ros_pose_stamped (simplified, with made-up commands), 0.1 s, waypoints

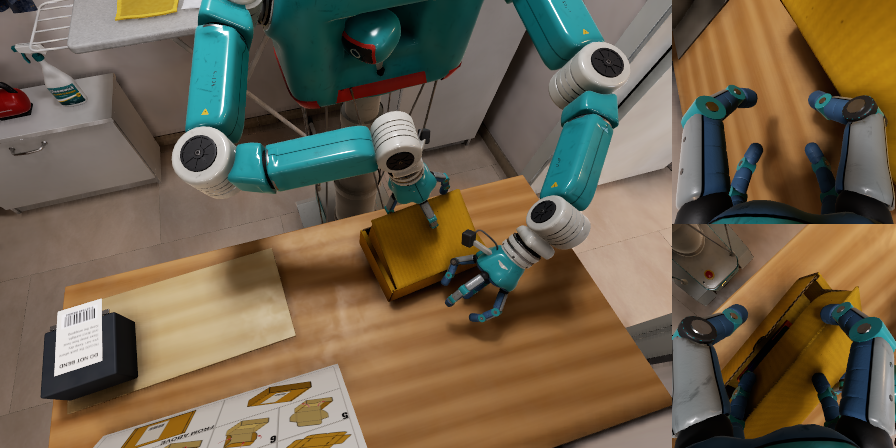R 407 -29 109, 3 38 -93, 100 6 5, 89, tips 0 -51 123, 51 0 123, 0 52 123, -52 0 124. L 597 -19 51, 16 -65 -74, -97 -22 -1, 65, tips 0 38 123, 41 0 123, 0 -41 123, -41 0 123. Base. Camera 723 -302 708, -47 14 -87, 30 95 -1
right_pose: {position: {x: 0.4075, y: -0.0288, z: 0.1085}, orientation: {x: -0.670, y: -0.717, z: -0.150, w: 0.121}}
right_gripper: {position: 0.0893}
right_thumb: {thumb_x: 0.0000, thumb_y: -0.0505, thumb_z: 0.1233}
right_index: {index_x: 0.0505, index_y: 0.0000, index_z: 0.1232}
right_middle: {middle_x: 0.0000, middle_y: 0.0522, middle_z: 0.1226}
right_ring: {ring_x: -0.0519, ring_y: 0.0000, ring_z: 0.1236}
left_pose: {position: {x: 0.5972, y: -0.0185, z: 0.0515}, orientation: {x: 0.730, y: -0.583, z: 0.282, w: 0.220}}
left_gripper: {position: 0.0654}
left_thumb: {thumb_x: 0.0000, thumb_y: 0.0382, thumb_z: 0.1232}
left_index: {index_x: 0.0405, index_y: 0.0000, index_z: 0.1231}
left_middle: {middle_x: 0.0000, middle_y: -0.0406, middle_z: 0.1229}
left_ring: {ring_x: -0.0406, ring_y: 0.0000, ring_z: 0.1233}
base: {forward: 0.0000, left: 0.0000, turn_left: 0.000}

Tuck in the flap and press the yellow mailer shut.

right_pose: {position: {x: 0.4034, y: -0.0281, z: 0.0922}, orientation: {x: -0.668, y: -0.715, z: -0.184, w: 0.093}}
right_gripper: {position: 0.0875}
right_thumb: {thumb_x: 0.0000, thumb_y: -0.0500, thumb_z: 0.1234}
right_index: {index_x: 0.0500, index_y: 0.0000, index_z: 0.1234}
right_middle: {middle_x: 0.0000, middle_y: 0.0498, middle_z: 0.1235}
right_ring: {ring_x: -0.0508, ring_y: 0.0000, ring_z: 0.1235}
left_pose: {position: {x: 0.5959, y: -0.0193, z: 0.0495}, orientation: {x: 0.727, y: -0.588, z: 0.283, w: 0.213}}
left_gripper: {position: 0.0734}
left_thumb: {thumb_x: 0.0000, thumb_y: 0.0462, thumb_z: 0.1232}
left_index: {index_x: 0.0409, index_y: 0.0000, index_z: 0.1231}
left_middle: {middle_x: 0.0000, middle_y: -0.0403, middle_z: 0.1225}
left_ring: {ring_x: -0.0407, ring_y: 0.0000, ring_z: 0.1227}
base: {forward: -0.0007, left: 0.0000, turn_left: 0.000}
